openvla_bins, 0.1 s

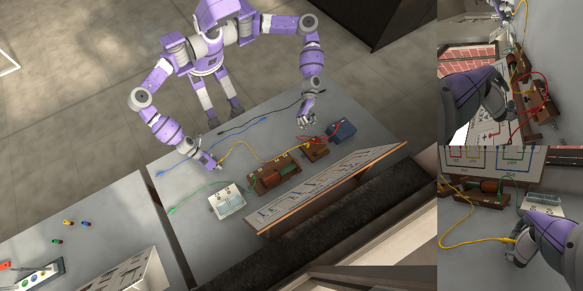R 7 90 1247, 53 13 84, 51 74 -44, 1, tips 17 34 106, 19 56 108, 7 45 62, -10 43 56. L 451 -86 1168, 46 88 8, 84 -47 28, 14, tips 17 -27 107, 17 -67 108, 6 -43 74, -10 -40 66. Base. Camera 1158, -12 -45 -88

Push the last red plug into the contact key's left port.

128 129 130 128 128 128 0 128 125 130 128 131 129 128 128 128 128 128 128 116 125 122 126 114 130 36 128 128 128 128 128 128 128 128 128 128 128 128 128 128 128
